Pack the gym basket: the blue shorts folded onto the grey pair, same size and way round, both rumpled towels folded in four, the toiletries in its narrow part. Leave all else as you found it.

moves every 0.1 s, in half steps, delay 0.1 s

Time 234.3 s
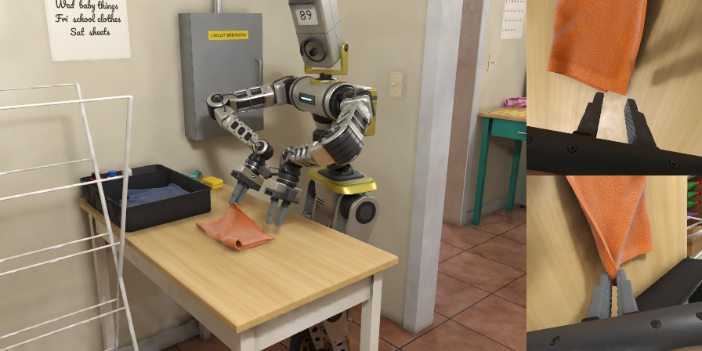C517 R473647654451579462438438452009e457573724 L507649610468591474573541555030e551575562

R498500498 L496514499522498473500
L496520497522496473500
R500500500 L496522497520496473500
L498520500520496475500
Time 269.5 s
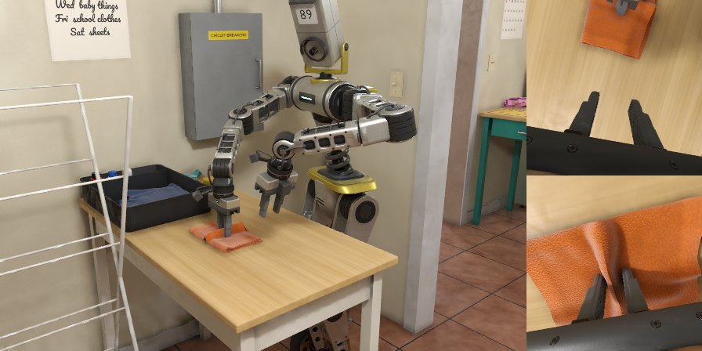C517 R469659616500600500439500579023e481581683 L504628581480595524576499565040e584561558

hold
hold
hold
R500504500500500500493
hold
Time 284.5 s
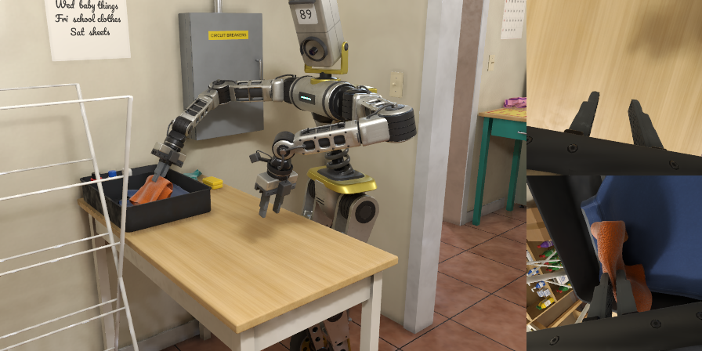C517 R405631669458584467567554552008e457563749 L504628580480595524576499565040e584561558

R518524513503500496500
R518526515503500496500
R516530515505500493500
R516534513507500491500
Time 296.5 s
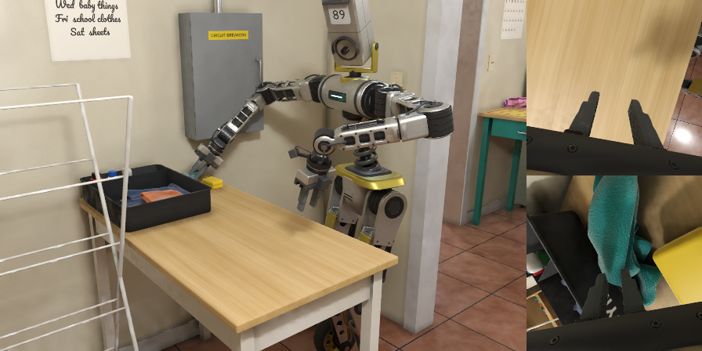C517 R426647741435574483571567520019e504570797 L531628592480595524576499565040e612561570

R504504501
R504504501500500500495
R504504503
R504504503500500500493
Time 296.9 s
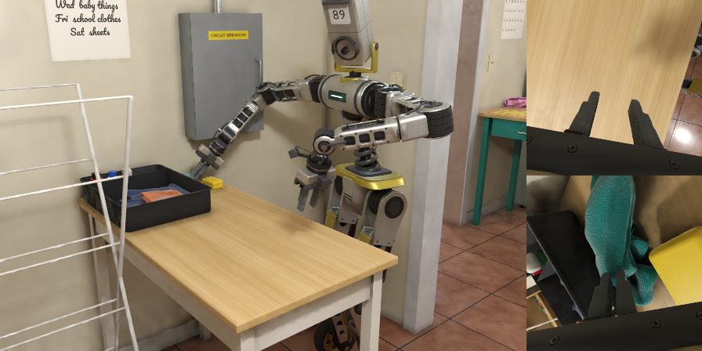C517 R427648741435574483571567520007e504570797 L531628592480595524576499565040e612561570

R504504501
hold
R502500500
hold
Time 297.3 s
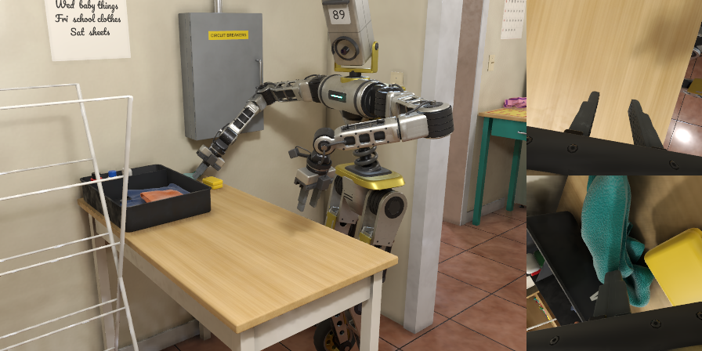C517 R427649742435574483571567520000e504571797 L531628592480595524576499565040e612561570

hold
hold
R507490507497498506520e520508517
R514478512494498511536e530508527
R512480514496500510500
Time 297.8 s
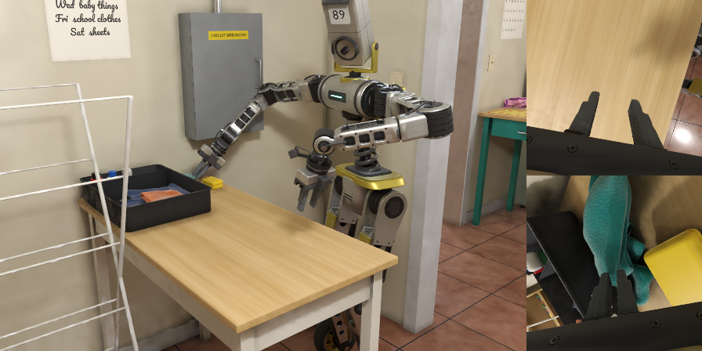C517 R429647743433572481569569520025e506571799 L531629592480595524576499565040e612561570

R503486509
R501492508
R501490506
R501494504
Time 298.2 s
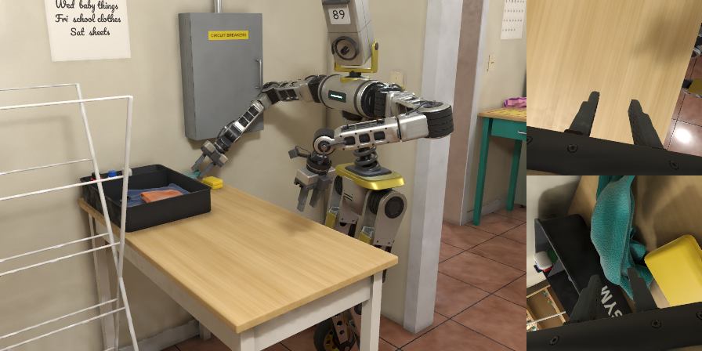C517 R430644745431570480567572519036e510571802 L531629592480595524576499565040e612561570

hold
hold
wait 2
R493506503
R487512506
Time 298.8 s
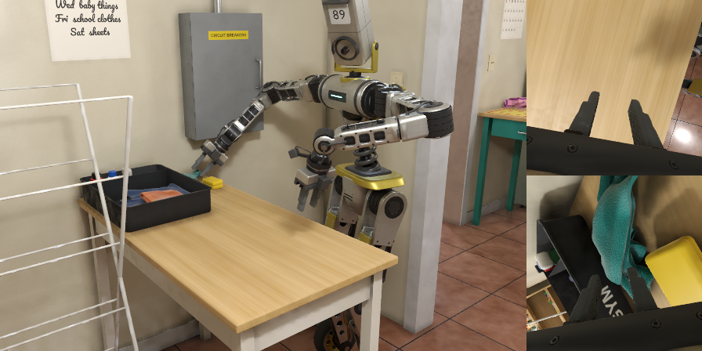C517 R430644745431570480567572519036e510570803 L531628592480595524576499565040e612561570

R487516506
R487516504
R486514502500500502500
R482514499e495520491
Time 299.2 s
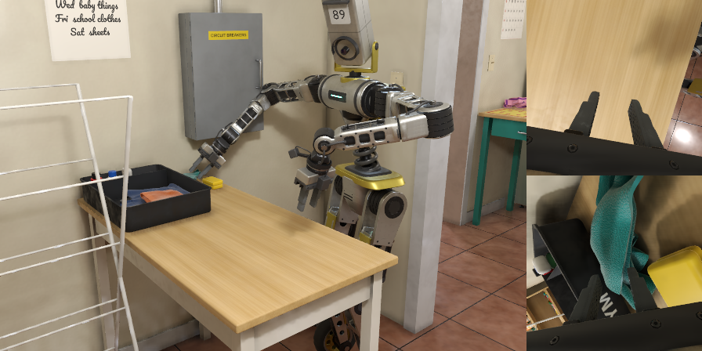C517 R427647746431570480567572519036e509571801 L531628592480595524576499565040e612561570

R483514495
R485514494
R490506496
hold
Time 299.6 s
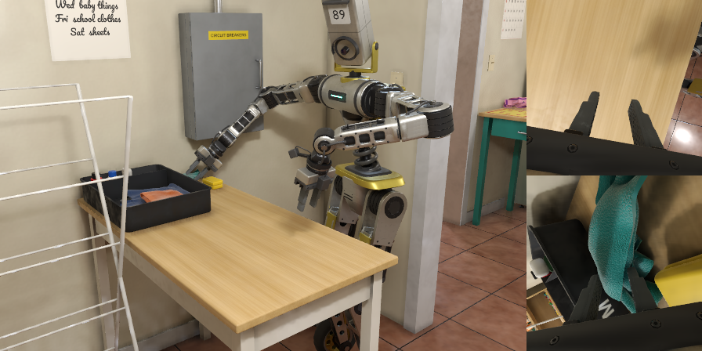C517 R423650745430569480567572518036e507575799 L531628592480595524576499565040e612561570

R500500502
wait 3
R496496499
R494492499
R494490497
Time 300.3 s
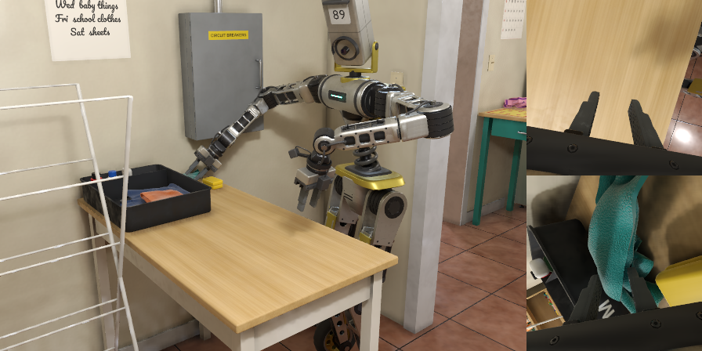C517 R423650746430569480567572519036e507575798 L531628592480595524576499565040e612561570

R494490497500500500494
R494490499
R494490499500500500495
R496492499
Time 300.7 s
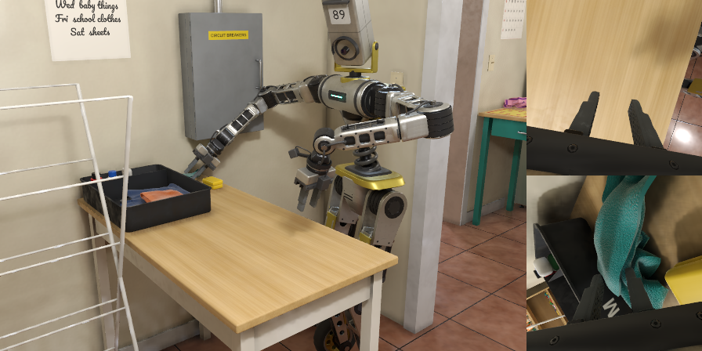C517 R421648745430569480567572519030e506574798 L531628592480595524576499565040e612561570

R496492499500500500495
R496492499
R496494499500500500494
R496496499
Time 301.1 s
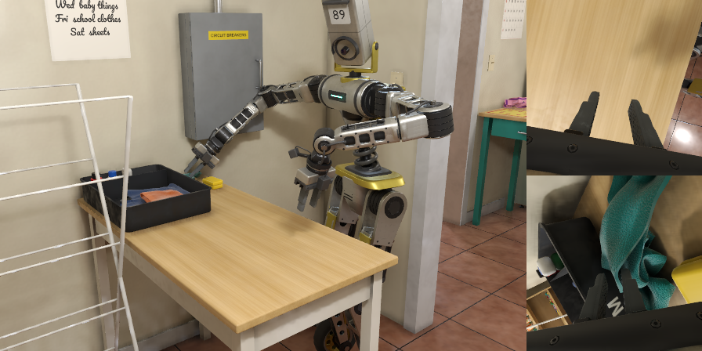C517 R421646745430569480567572518020e506574798 L531628592480595524576499565040e612561570

R496496497500500500495
R496496497
R496496499500500500492
R494496499
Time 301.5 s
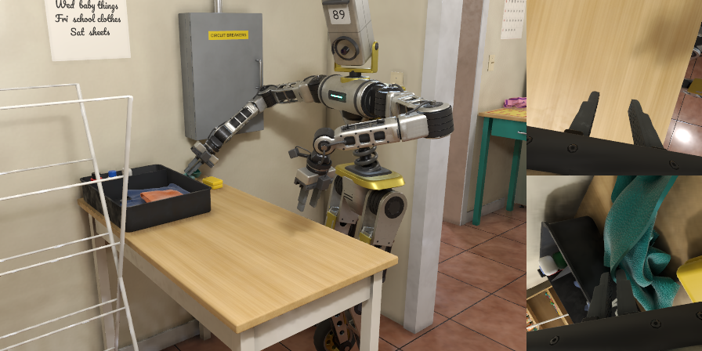C517 R420645745430569480567572519008e506573798 L531628592480595524576499565040e612561570

R496496499
hold
R498498500
hold
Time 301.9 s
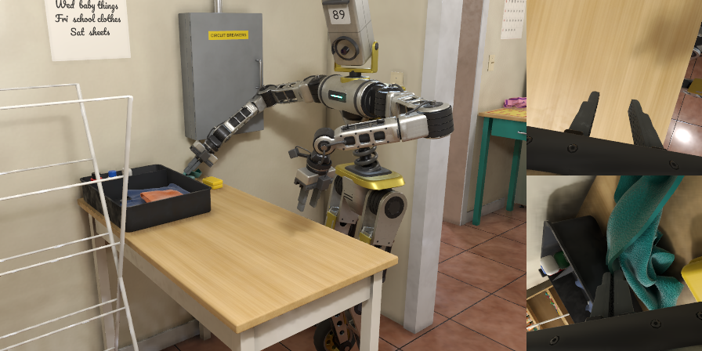C517 R419644745430569480567572519003e505573798 L531628592480595524576499565040e612561570

R500500500
hold
hold
R502476498507492495500
R504454499516482488500
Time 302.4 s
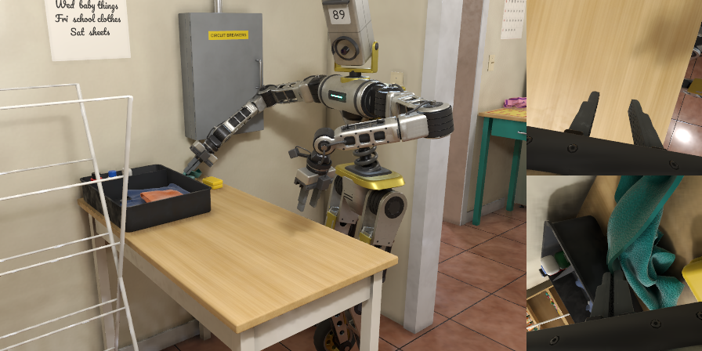C517 R419644744430569480567572519003e505573798 L531628592480595524576499565040e612561570

R507444497518478487500
R507446495518478487500
R507446497518478487500
R507446497518478487500
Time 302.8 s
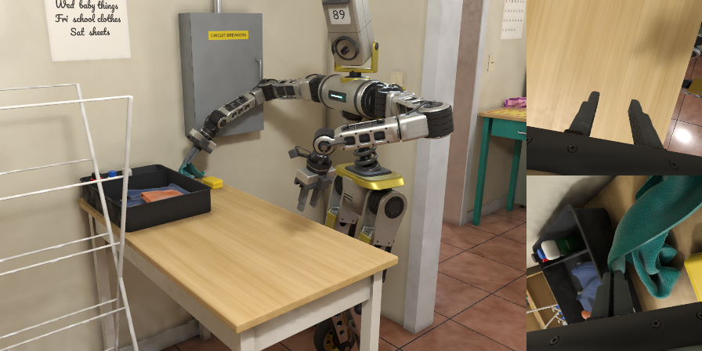C517 R420631744441578480568562539003e505567799 L531628592480595524576499565040e612561570

R505440495518476491500
R505434493517472495500
R505432493519470497500
R505432493519468497500
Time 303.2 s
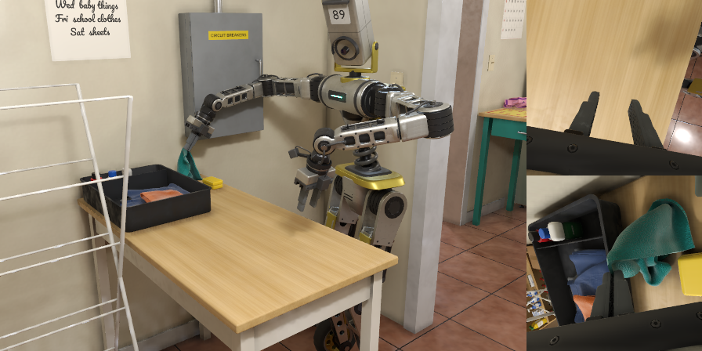C517 R421618743450584481562551559002e505563798 L531628592480595524576499565040e612561570

R503432492519468497500
R503432494518470499500
R505434493518470499500e492472489
R505432493519470497500
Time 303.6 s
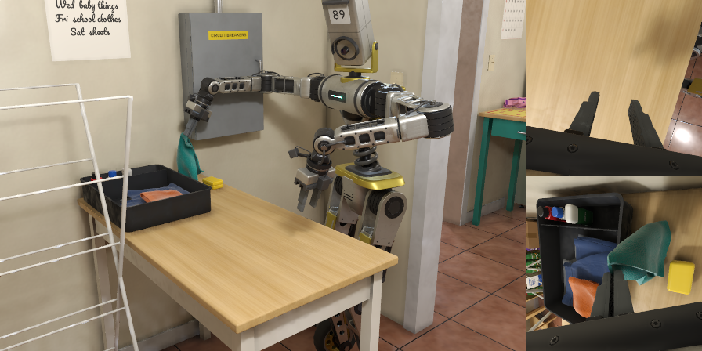C517 R422603741455587481547541578002e503559797 L531628592480595524576499565040e612561570

R505432493518470501500
R505436491517468505500
R505438491515466506500
R505438491515466506500
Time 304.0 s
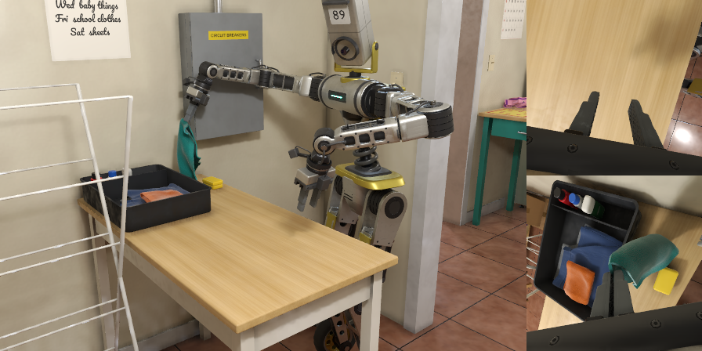C517 R424588740458589483526530592002e501554794 L531628592480595524576499565040e612561570

R507438491515468506500
R505436491515468506500
R505436491515468506500
R508436489517468507500
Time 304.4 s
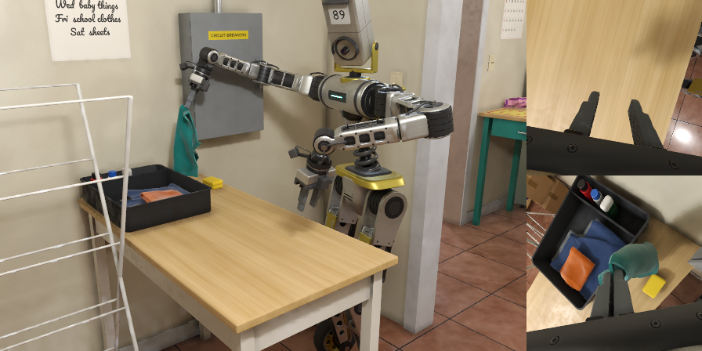C517 R425574738458589482501520598002e500550792 L531628592480595524576499565040e612561570

R507436491517466507500
R505442491515468506500e495470483
R503464494508482503500
hold
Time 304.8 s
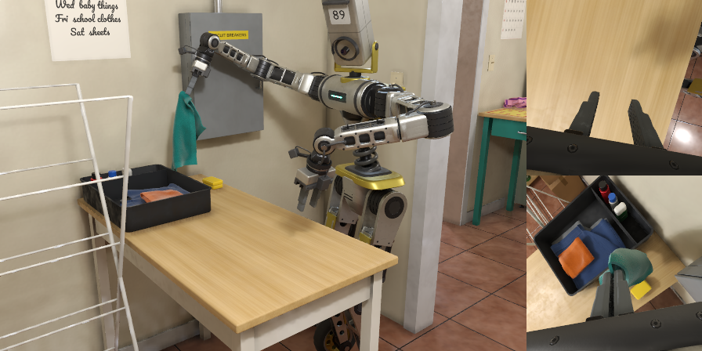C517 R427561735458589483477508597002e499544788 L531628592480595524576499565040e612561570

R500500500500498500500
hold
hold
hold
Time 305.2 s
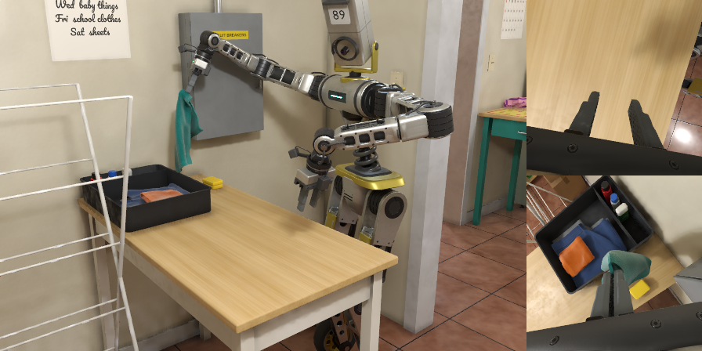C517 R427561735458589482476508597002e499543788 L531628592480595524576499565040e612561570

hold
hold
hold
hold
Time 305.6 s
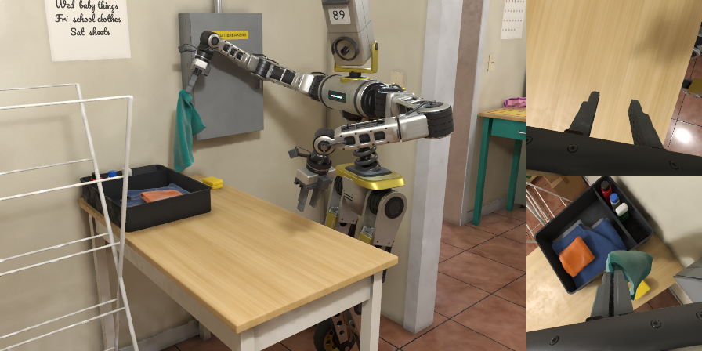C517 R427561735458589482476508597002e498543788 L531628592480595524576499565040e612561570

hold
hold
hold
hold
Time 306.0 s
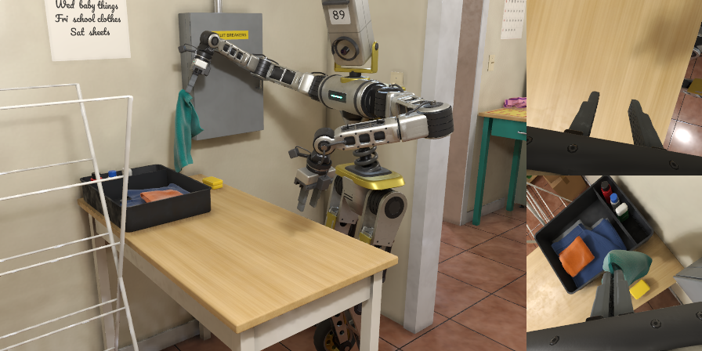C517 R427561736458589482477508597002e499543788 L531628592480595524576499565040e612561570

hold
hold
hold
hold
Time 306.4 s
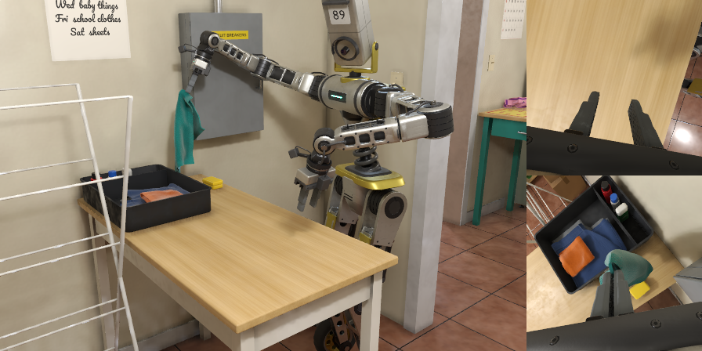C517 R427561736458589482477508597002e499543788 L531628592480595524576499565040e612561570

hold
hold
hold
hold
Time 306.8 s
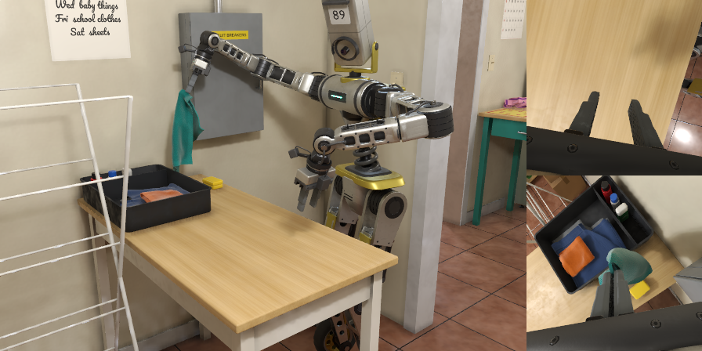C517 R427561736458589482477508597002e499543788 L531628592480595524576499565040e612561570

hold
hold
hold
hold
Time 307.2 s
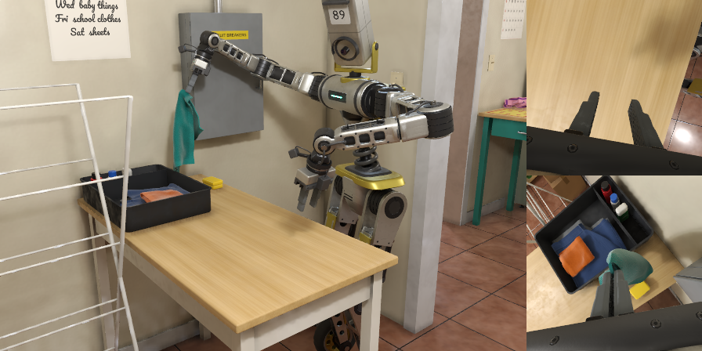C517 R427561736458589482477508597002e499543788 L531628592480595524576499565040e612561570

hold
hold
hold
hold
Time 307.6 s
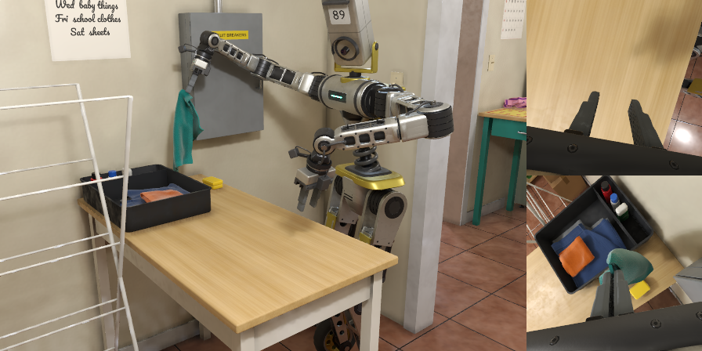C517 R427561735458589482477508597002e499543788 L531628592480595524576499565040e612561570

hold
hold
hold
hold
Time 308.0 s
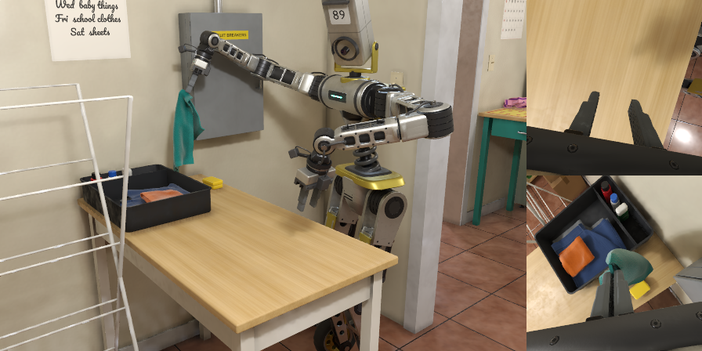C517 R427561735458589482477508597002e499543788 L531628592480595524576499565040e612561570

hold
hold
hold
hold
